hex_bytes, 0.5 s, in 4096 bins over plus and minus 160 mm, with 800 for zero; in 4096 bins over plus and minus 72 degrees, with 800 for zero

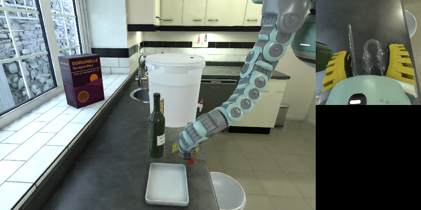R 127 523 700, 5 76 65, 100 0 -7, 63. Camera 565, 0 39 92, 100 0 0

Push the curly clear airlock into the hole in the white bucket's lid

9AA801611800800800666
